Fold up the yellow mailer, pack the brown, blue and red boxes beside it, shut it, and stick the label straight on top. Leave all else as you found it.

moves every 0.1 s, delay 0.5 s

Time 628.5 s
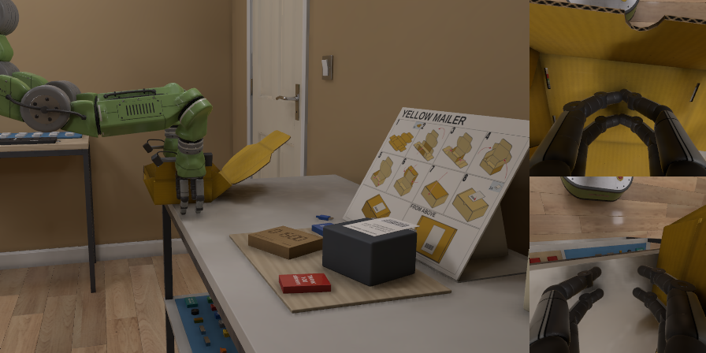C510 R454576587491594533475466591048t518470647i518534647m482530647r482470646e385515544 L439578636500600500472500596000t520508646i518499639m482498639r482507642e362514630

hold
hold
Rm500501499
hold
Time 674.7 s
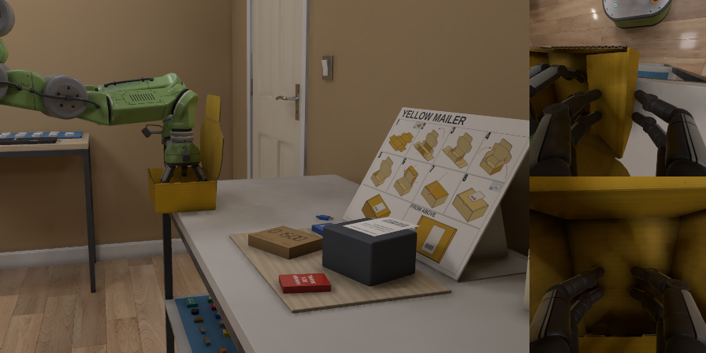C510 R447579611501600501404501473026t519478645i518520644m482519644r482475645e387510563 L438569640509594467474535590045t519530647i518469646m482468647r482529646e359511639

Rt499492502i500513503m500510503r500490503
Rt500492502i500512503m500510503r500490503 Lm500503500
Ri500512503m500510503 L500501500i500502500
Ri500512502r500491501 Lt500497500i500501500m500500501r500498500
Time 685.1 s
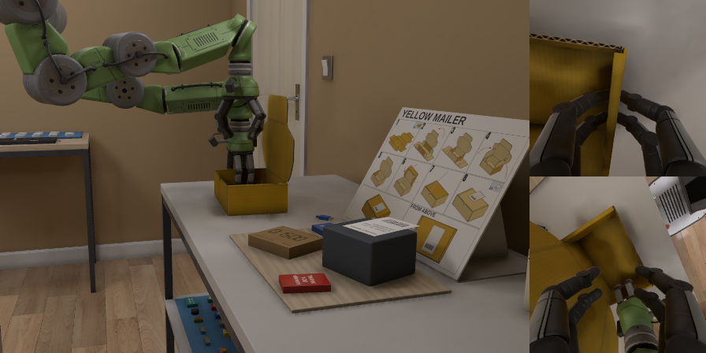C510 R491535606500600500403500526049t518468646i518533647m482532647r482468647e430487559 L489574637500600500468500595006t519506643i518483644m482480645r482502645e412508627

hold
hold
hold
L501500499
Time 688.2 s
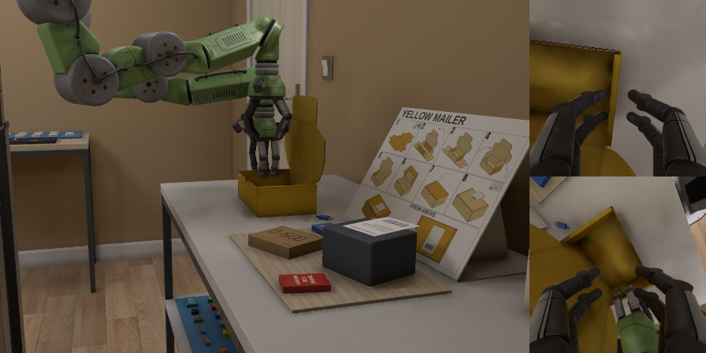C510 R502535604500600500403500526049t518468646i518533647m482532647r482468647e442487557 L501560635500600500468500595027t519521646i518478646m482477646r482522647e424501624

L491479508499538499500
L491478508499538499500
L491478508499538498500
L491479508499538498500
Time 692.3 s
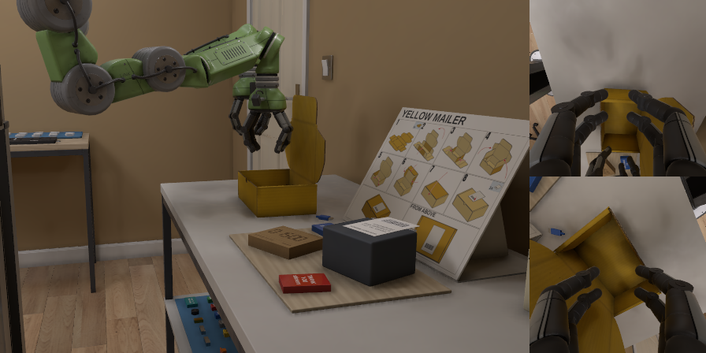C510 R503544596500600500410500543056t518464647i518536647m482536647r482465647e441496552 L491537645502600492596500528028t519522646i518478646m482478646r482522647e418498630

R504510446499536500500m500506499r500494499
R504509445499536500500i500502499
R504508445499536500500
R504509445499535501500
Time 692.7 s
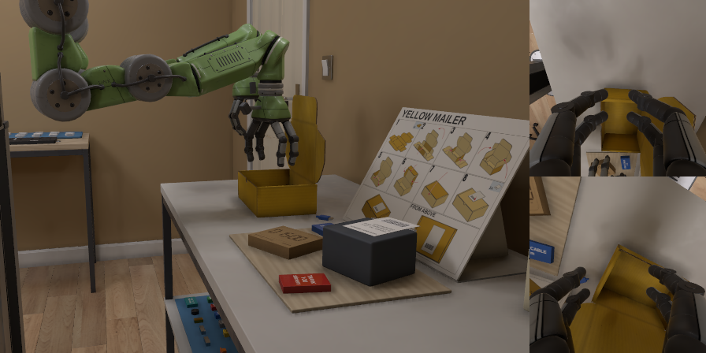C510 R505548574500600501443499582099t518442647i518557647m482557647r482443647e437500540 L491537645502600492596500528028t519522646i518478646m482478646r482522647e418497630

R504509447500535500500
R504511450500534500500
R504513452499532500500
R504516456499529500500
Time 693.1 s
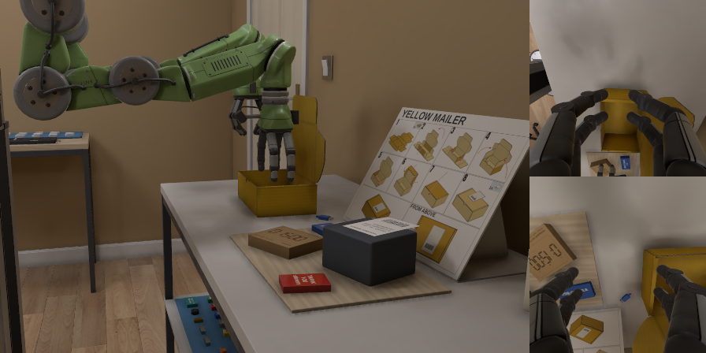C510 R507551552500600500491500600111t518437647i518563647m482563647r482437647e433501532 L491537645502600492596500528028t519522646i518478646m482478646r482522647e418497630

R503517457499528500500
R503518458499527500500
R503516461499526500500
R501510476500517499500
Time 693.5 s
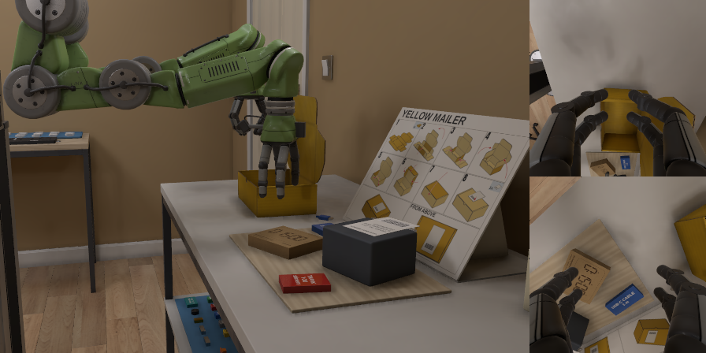C510 R509556531500600501538499592111t518436647i518564646m482563646r482437646e433502525 L491537645502600492596500528028t519522646i518478646m482478646r482522647e418497630

R500503491
hold
hold
hold
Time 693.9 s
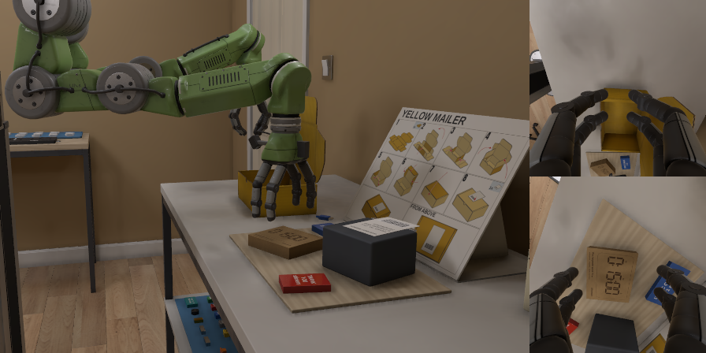C510 R511564514499600500571501571111t518436647i518564646m482563646r482437646e434504520 L491537645502600492596500528028t519522646i518478646m482478646r482522647e418497630

hold
R500512500
R500525500
R500528500
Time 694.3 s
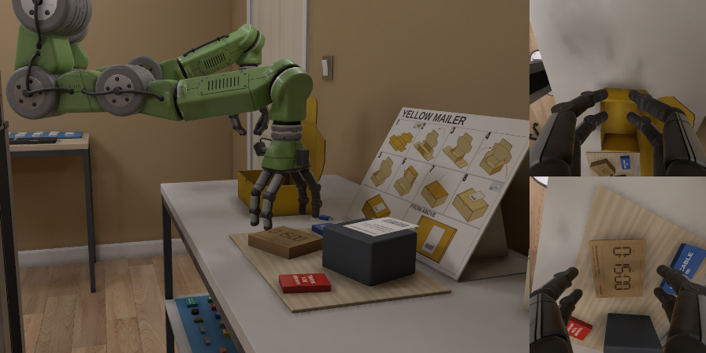C510 R511565511500600500575500566111t518436647i518564646m482563646r482437646e434505519 L491537645502600492596500528028t519522646i518478646m482478646r482522647e418497630

R500522501
R499516501
R498511500
R498505500
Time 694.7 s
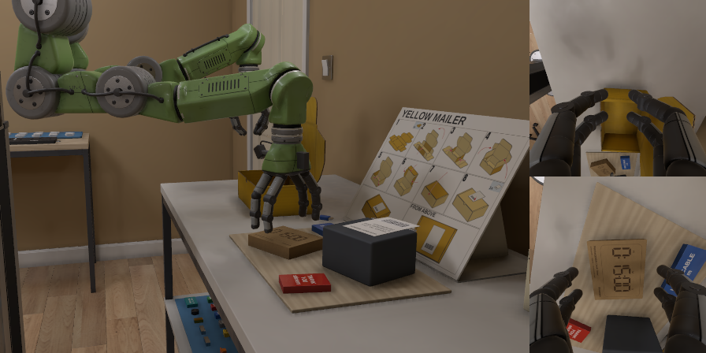C510 R511570512500600500575500567111t518436647i518564646m482563646r482437646e435507519 L491537645502600492596500528028t519522646i518478646m482478646r482522647e418497630

hold
R499500500
hold
Rt500504500i500497500m500497500r500504500
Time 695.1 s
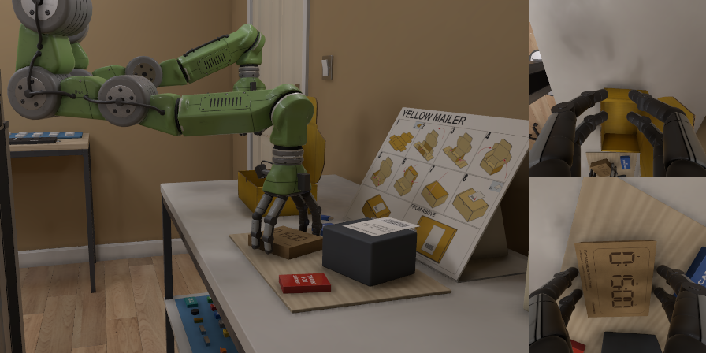C510 R512577512500600500574500567111t518436647i518564646m482563646r482437646e435510519 L491537645502600492596500528028t519522646i518478646m482478646r482522647e418497630

Rt500506500i500494500m500494500r500506500
R499499500500499500500
Ri500494500m500494500r500506500
Ri500494500m500494500r500507500
Rt500501500i500494500m500494500r500506500
Rt500502500i500494501m500494501r500507501
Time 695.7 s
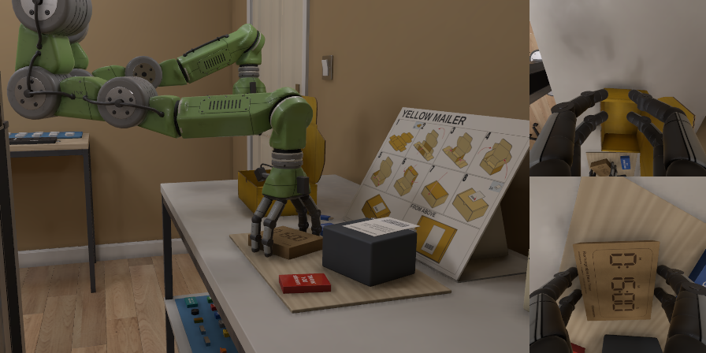C510 R512578512500600500575500567106t518439647i518561646m482561646r482438646e435510519 L491537645502600492596500528028t519522646i518478646m482478646r482522647e418497630

Rt500503500i500499501m500499501r500502501
Rt500504500
Rt500501500i500499500m500499500
Rt500503500i500492500m500492500r500508500
Rt500506501i500486501m500486501r500513501
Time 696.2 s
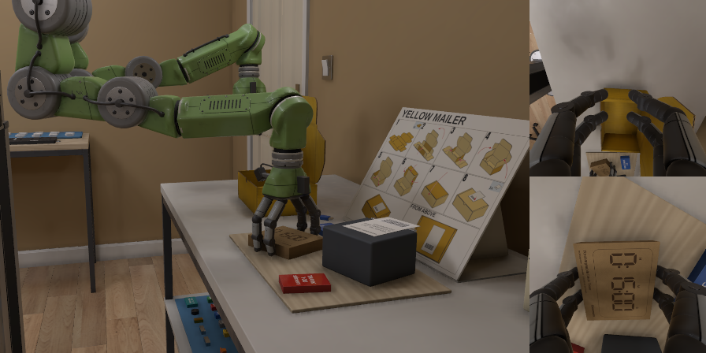C510 R512578512500600500574500567095t518444647i518555646m482555646r482445646e435510519 L491537645502600492596500528028t519522646i518478646m482478646r482522647e418497630

Rt500508501i500485501m500485501r500516501
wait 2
R499492500e501505500 Le501499500
R499481500r500514500
R500465500i500487500m500487500
R499453500
R499447501
R499450504
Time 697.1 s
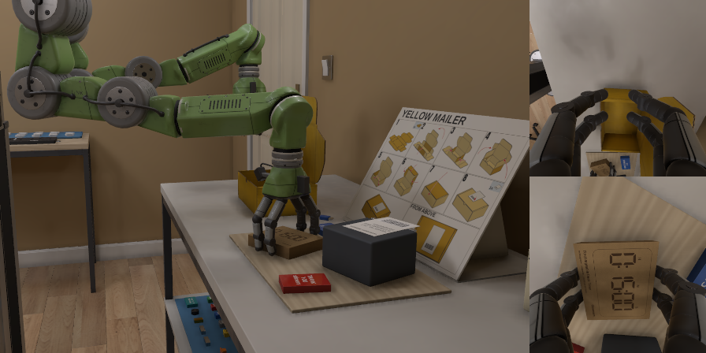C510 R511577512500600500574500567092t518445647i518553647m482553647r482446647e435511519 L491537645502600492596500528028t519522646i518478646m482478646r482522647e418497630

R499467520500494500500
R498487538500487501500
R496498549500483501500
R496500552500483500500
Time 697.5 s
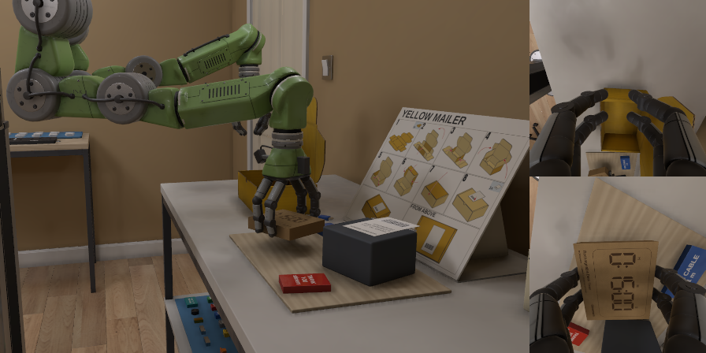C510 R511563512500600500574500567092t518445647i518553647m482553647r482445646e434505519 L491537645502600492596500528028t519522646i518478646m482478646r482522647e418497630

R496500552500483500500
R496500551501483500500
R496500551501483500500
R497500551501484500500
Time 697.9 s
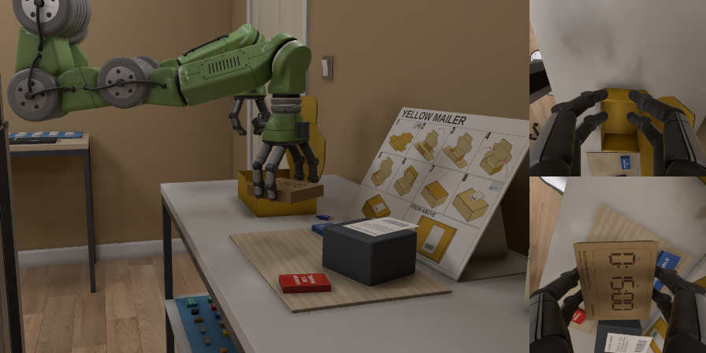C510 R511552522500600500566500575092t518445647i518553647m482553647r482445646e434501523 L491537645502600492596500528028t519522646i518478646m482478646r482522647e418497630

R497500551501484500500
R497500551501483500500
R496500551500483500500
R496500551500483500500
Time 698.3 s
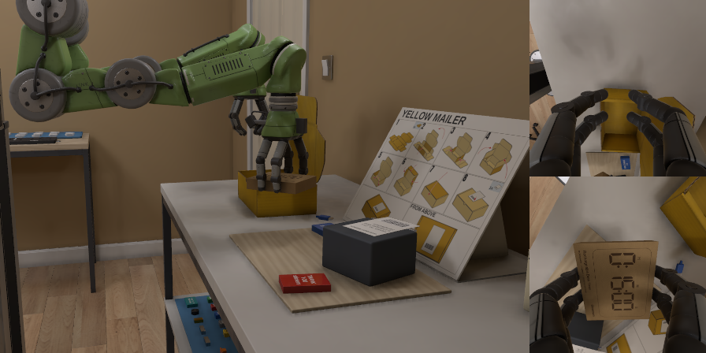C510 R510553543500600500546500589092t518445647i518553647m482553647r482445646e435502530 L491537645502600492596500528028t519522646i518478646m482478646r482522647e418497630

R496500551501483500500
R496500550501483500500
R497499550501483499500
R496500550501483499500
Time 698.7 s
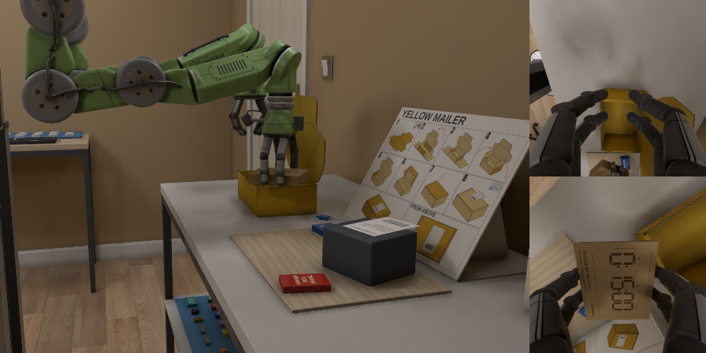C510 R509554564500600500524501597092t518445647i518553647m482553647r482445646e438501538 L491537645502600492596500528028t519522646i518478646m482478646r482522647e418497630

R496500551501484499500
R497500547501485500500
R498499530501490500500
hold
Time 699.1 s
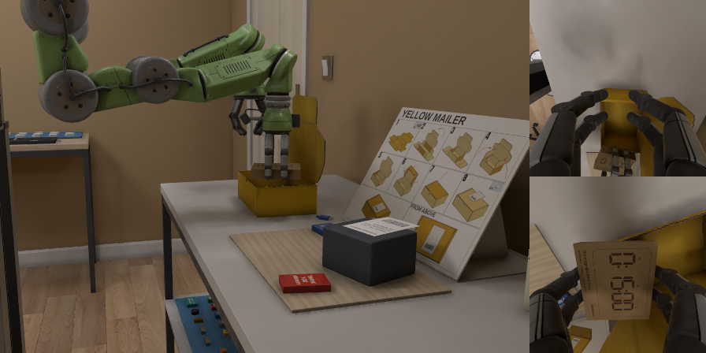C510 R508554585499600499500501600092t518445647i518553647m482553647r482445646e442499548 L491537645502600492596500528028t519522646i518478646m482478646r482522647e418497630

R499499500
R499499497501500499500
hold
hold
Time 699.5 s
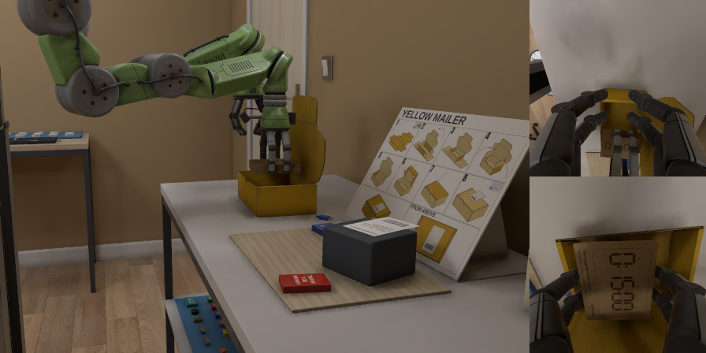C510 R507555605499600499477501597092t518445647i518553647m482553647r482445646e446497559 L491537645502600492596500528028t519522646i518478646m482478646r482522647e418497630

hold
hold
hold
hold
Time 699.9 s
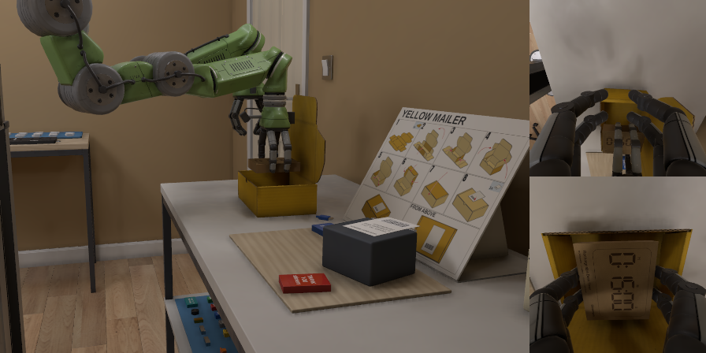C510 R507555606500600500476500597092t518445647i518553647m482553647r482445646e446497558 L491537645502600492596500528028t519522646i518478646m482478646r482522647e418497630

hold
R502511499
R505524500
R504531500
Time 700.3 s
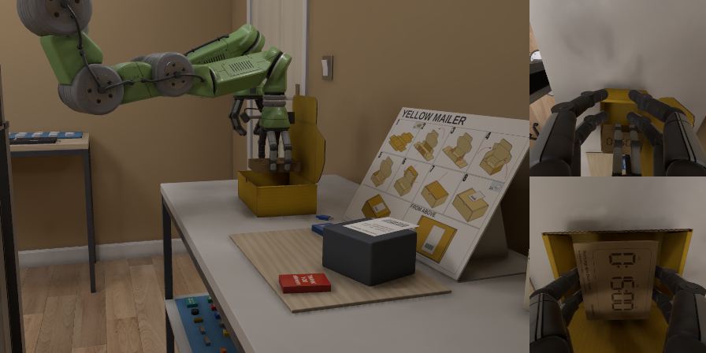C510 R507555606500600500476500597092t518445647i518553647m482553647r482445646e446497558 L491537645502600492596500528028t519522646i518478646m482478646r482522647e418497630

R502530500
R500529499
R500528499
R500523499
R500517499
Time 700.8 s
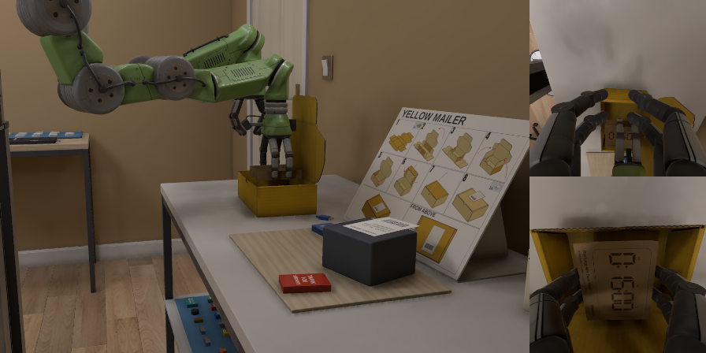C510 R509563606500600500476500597092t518445647i518553647m482553647r482445646e447501559 L491537645502600492596500528028t519522646i518478646m482478646r482522647e418497630

R499512499
R499509499
hold
R499500499
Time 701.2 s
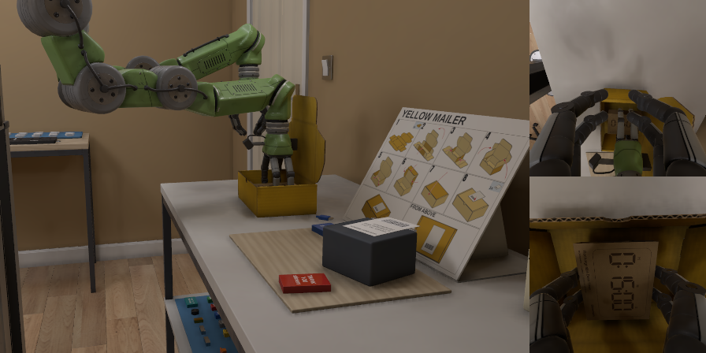C510 R509574606500600500476500597092t518445647i518553647m482553647r482445646e448505559 L491537645502600492596500528028t519522646i518478646m482478646r482522647e418497630

hold
hold
R499501499t500504500i500494500m500494500r500507500
Rt500499500i500500501m500500501r500500501
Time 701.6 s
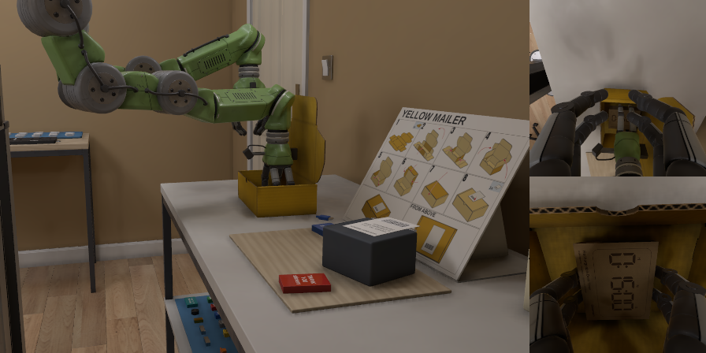C510 R509578606500600500476500597092t518445647i518553647m482553647r482445646e448507559 L491537645502600492596500528028t519522646i518478646m482478646r482522647e418497630

Ri500501500m500501500r500499500
Rt500498500i500502500m500502500r500499500
Rt500498500i500502500m500502500r500498500
Rt500497500i500503500m500503500r500498500
Rt500495500i500508500m500507500r500494500
Rt500496500i500508500m500508500r500494500
Ri500508500m500508500r500494500
Ri500506500m500502500
Rm500499500
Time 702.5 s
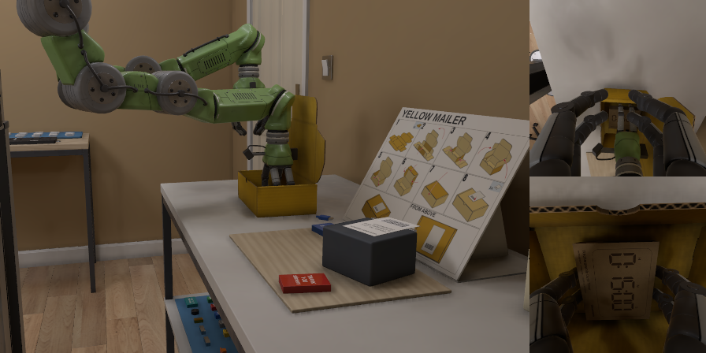C510 R509578606500600500476500597098t518442647i518555647m482556647r482442646e448507559 L491537645502600492596500528028t519522646i518478646m482478646r482522647e418497630

Ri500502499r500501500
R499496499t500502500i500501500m500499500
R499490499t500506501i500493502m500493502r500508502
R499478500t500510501i500487503m500488502r500513502
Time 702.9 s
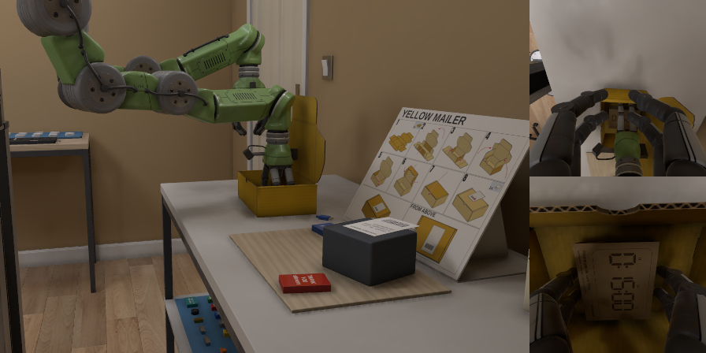C510 R509578606500600500476500597110t518438647i518564647m482564647r482436647e448507559 L491537645502600492596500528028t519522646i518478646m482478646r482522647e418497630

R499467499i500486502m500488502r500513502
R499457499t500494499i500501499m500504499r500496499e502485501
R499453499t500492499i500506498m500508498r500492498e503486501
R499462499
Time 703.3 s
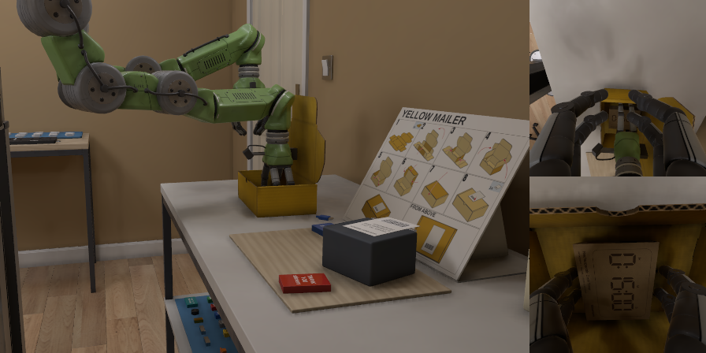C510 R509577606500600500476500597109t518440647i518565647m482562647r482438647e448507559 L491537645502600492596500528028t519522646i518478646m482478646r482522647e418497630

R499480499
hold
hold
hold
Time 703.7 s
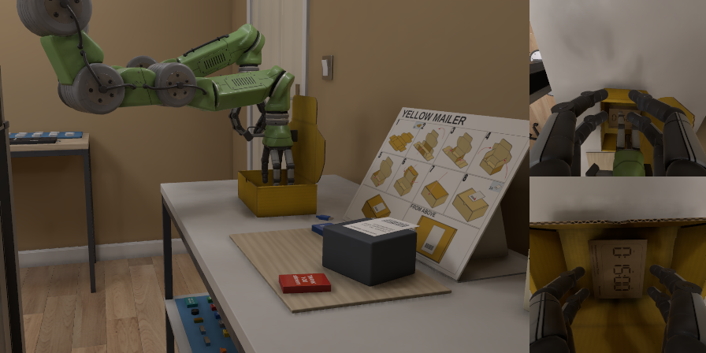C510 R509561606501600500476500597102t518440647i518558648m482558648r482442648e447502559 L491537645502600492596500528028t519522646i518478646m482478646r482522647e418497630

R501497477500487500500t500508500i500496500m500494500r500506500
R502496455500474500500t500513500i500490500m500489500r500512500
R502496442500467500500i500489500m500488500r500513500
R502496442500466500500t500507500i500489500m500488500r500512500
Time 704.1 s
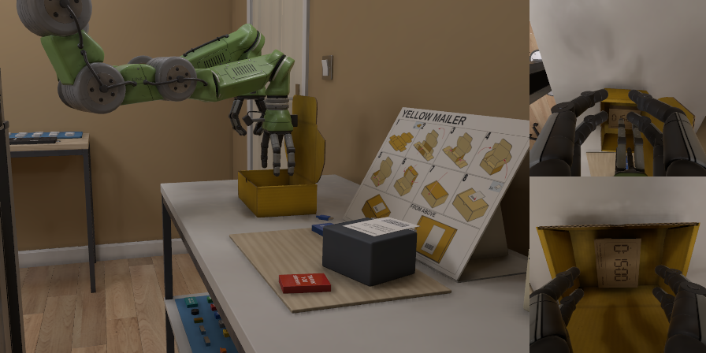C510 R509557606500600500476500597107t518438647i518561647m482561647r482439646e448500559 L491537645502600492596500528028t519522646i518478646m482478646r482522647e418497630

R503496443500466501500i500489500m500488500r500512500
R503496443499466501500t500503500i500489500m500489500r500505500
R503496443499466500500t500505500i500496500m500495500r500505500
R505497444499466500500t500508500i500495500m500496500r500504500
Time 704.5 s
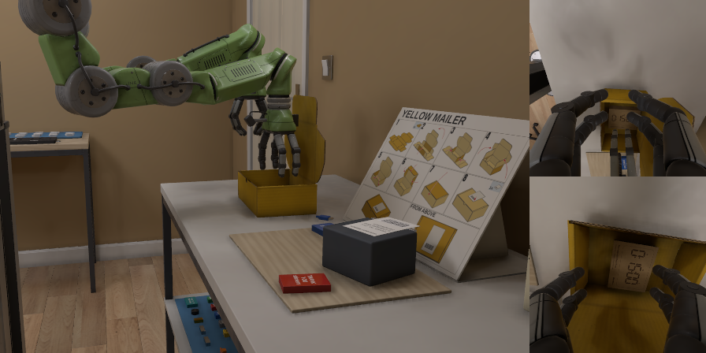C510 R510556592501600500449500586088t518450647i518553647m482552647r482448646e445504551 L491537645502600492596500528028t519522646i518478646m482478646r482522647e418497630

R515499449499466500500t500498500i500498500r500503500
R527502455499467500500t500502499i500490498m500490499r500510499
R534506460499469500500t500504500i500498500m500499500r500501500
R533511463499471500500t500505500i500497500m500497500r500503500
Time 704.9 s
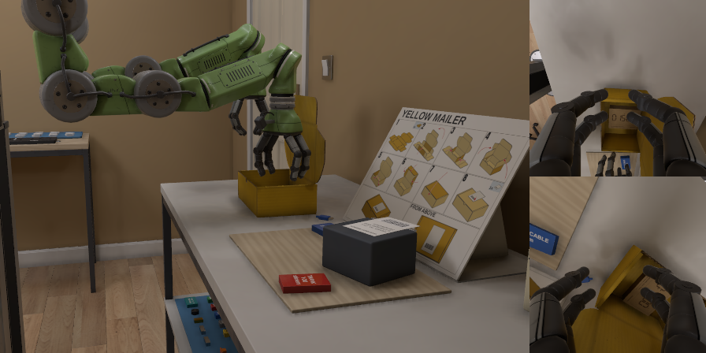C510 R512554569500600501415500553072t518454647i518542647m482540647r482458646e442508540 L491537645502600492596500528028t519522646i518478646m482478646r482522647e418497630

R530514466500472499500t500501500i500503500m500504500r500497500
R528516468500474498500t500501500i500502500m500503500r500498500
R527517468500475498500
R526516470499477499500t500502500
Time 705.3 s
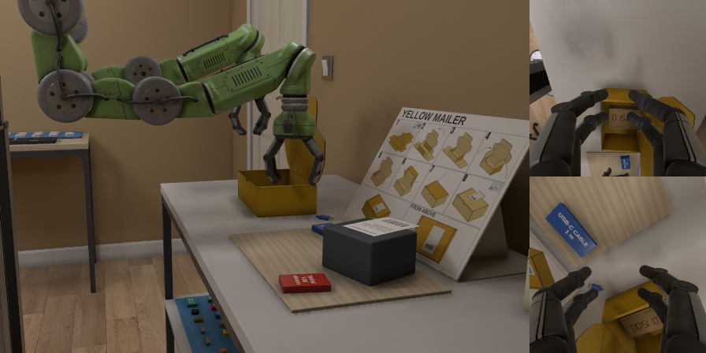C510 R521555550499600500400499509062t518458646i518536646m482535646r482465646e448511534 L491537645502600492596500528028t519522646i518478646m482478646r482522647e418497630

R517510481499485499500
R506504493500494498500
R499500500500499498500
hold
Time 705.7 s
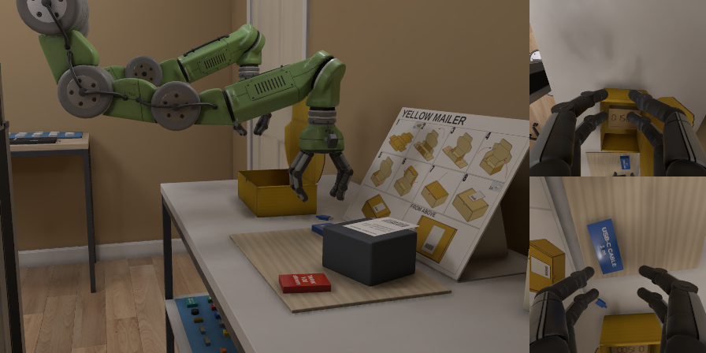C510 R533562537499600501404499472062t518460647i518538646m482538646r482462646e458513529 L491537645502600492596500528028t519522646i518478646m482478646r482522647e418497630

hold
hold
hold
R499499501
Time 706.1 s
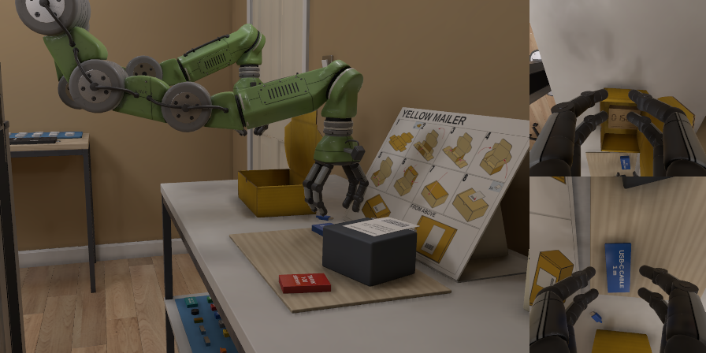C510 R538565532499600500409500459061t518461647i518539646m482538646r482462646e461513527 L491537645502600492596500528028t519522646i518478646m482478646r482522647e418497630

hold
R499499501
hold
hold
